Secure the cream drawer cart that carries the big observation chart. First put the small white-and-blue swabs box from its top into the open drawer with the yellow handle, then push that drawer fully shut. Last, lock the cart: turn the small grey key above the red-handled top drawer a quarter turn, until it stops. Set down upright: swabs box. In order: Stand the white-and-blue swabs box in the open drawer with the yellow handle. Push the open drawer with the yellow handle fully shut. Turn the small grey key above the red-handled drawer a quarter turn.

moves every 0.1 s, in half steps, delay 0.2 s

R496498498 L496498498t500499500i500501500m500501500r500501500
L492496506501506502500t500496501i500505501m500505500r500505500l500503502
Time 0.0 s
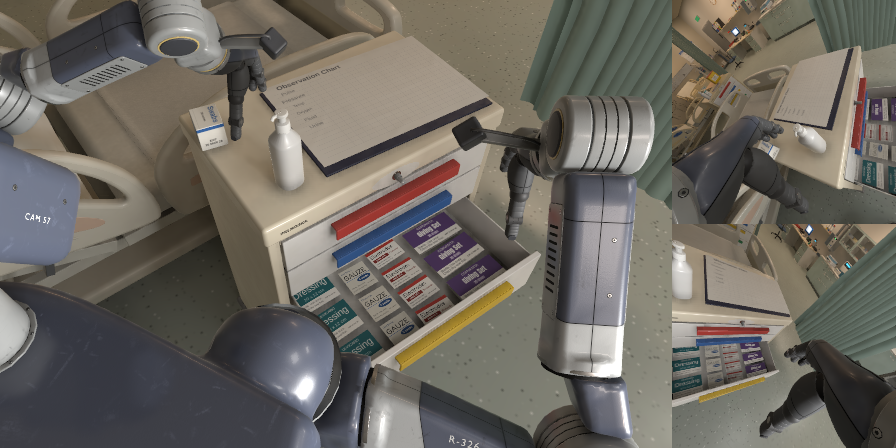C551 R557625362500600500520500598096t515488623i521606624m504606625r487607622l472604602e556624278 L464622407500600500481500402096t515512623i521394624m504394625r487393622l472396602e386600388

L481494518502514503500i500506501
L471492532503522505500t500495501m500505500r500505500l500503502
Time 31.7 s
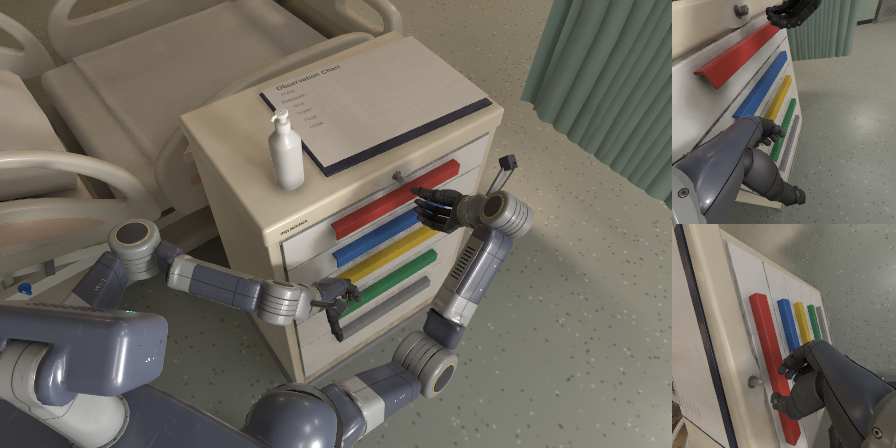C551 R544697424419519555541586531029t515525624i521569625m504569625r487569622l472571609e537714339 L503740379534593486465498406084t514503625i521404625m504403625r488403622l472403606e402691390

R508498483
hold
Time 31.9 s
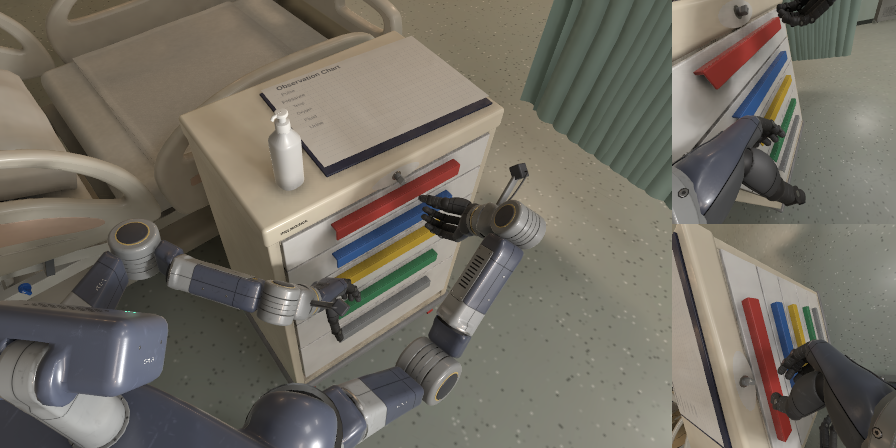C551 R547697420419519555541586532029t515525624i521569625m504569625r487569622l472571609e538714337 L503740379534593486465498406084t514503625i521404625m504403625r488403622l472403606e402692390

hold
hold
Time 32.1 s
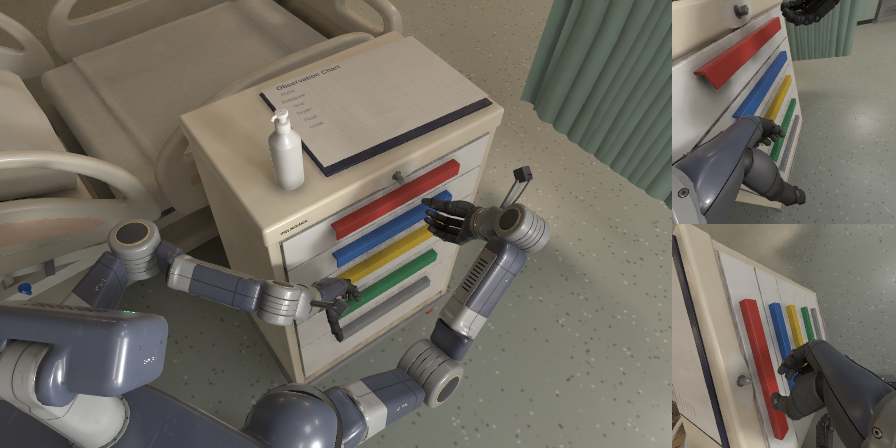C551 R547697420419519555541586532029t515525624i521569625m504569625r487569622l472571609e538714337 L503740379534593486465498406084t514503625i521404625m504403625r488403622l472403606e402692390

hold
hold
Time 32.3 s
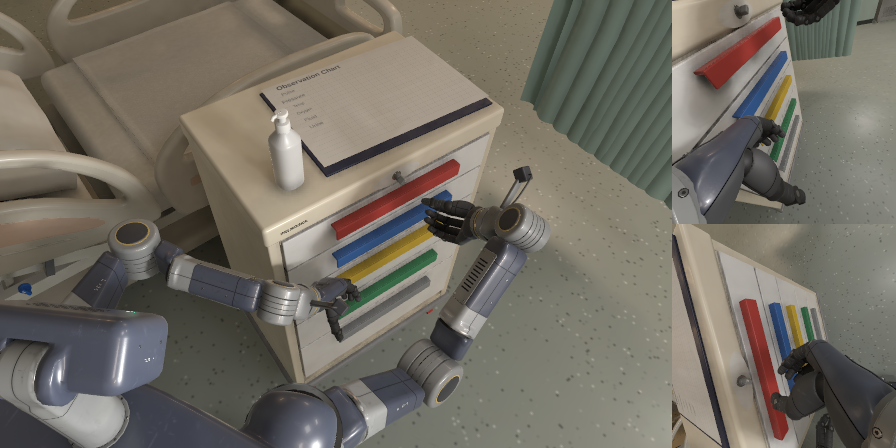C551 R547697420419519555541586532029t515525624i521569625m504569625r487569622l472571609e538714337 L503740379534593486465498406084t514503625i521404625m504403625r488403622l472403606e402692390

hold
hold
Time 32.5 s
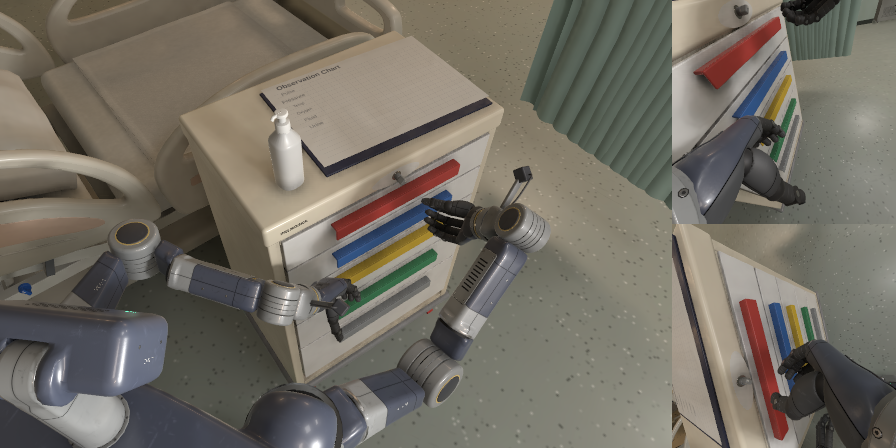C551 R547697420419519555541586532029t515525624i521569625m504569625r487569622l472571609e538714337 L503740379534593486465498406084t514503625i521404625m504403625r488403622l472403606e402692390

hold
hold
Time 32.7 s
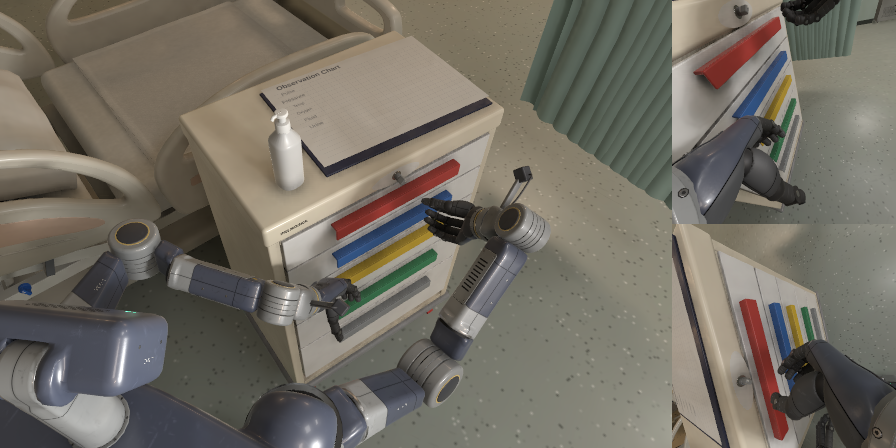C551 R547697420419519555541586532029t515525624i521569625m504569625r487569622l472571609e538714337 L503740379534593486465498406084t514503625i521404625m504403625r488403622l472403606e402692390

hold
hold
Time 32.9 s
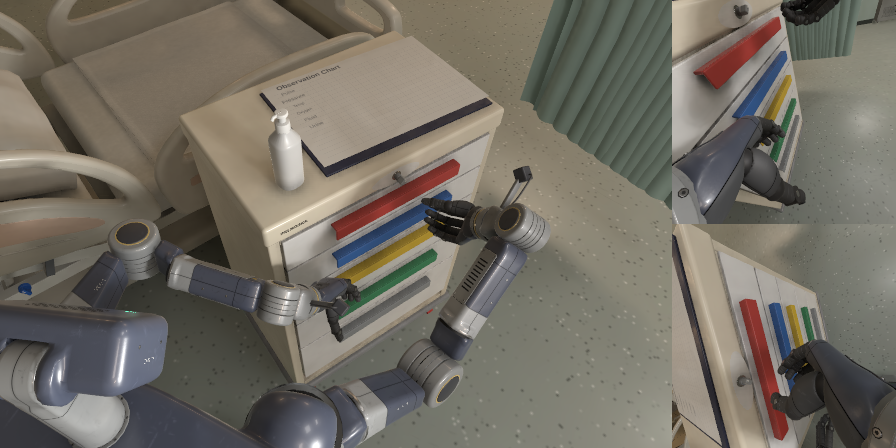C551 R547697420419519555541586532029t515525624i521569625m504569625r487569622l472571609e538714337 L503740379534593486465498406084t514503625i521404625m504403625r488403622l472403606e402692390

hold
hold
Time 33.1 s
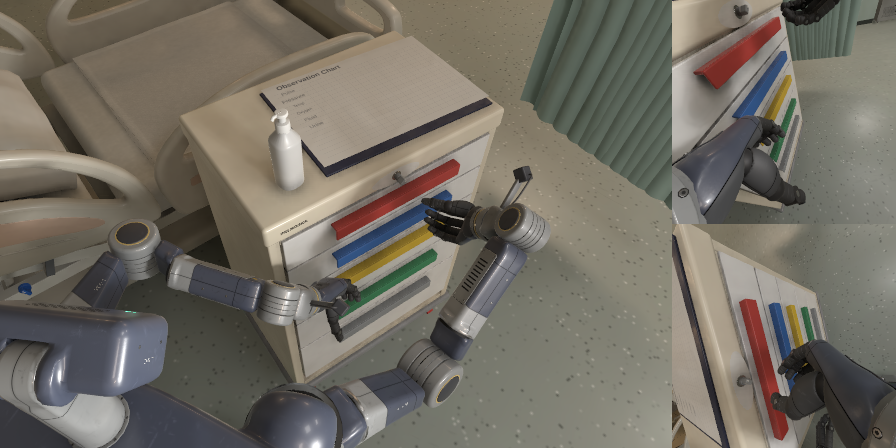C551 R547697420419519555541586532029t515525624i521569625m504569625r487569622l472571609e538714337 L503740379534593486465498406084t514503625i521404625m504403625r488403622l472403606e402692390

hold
hold
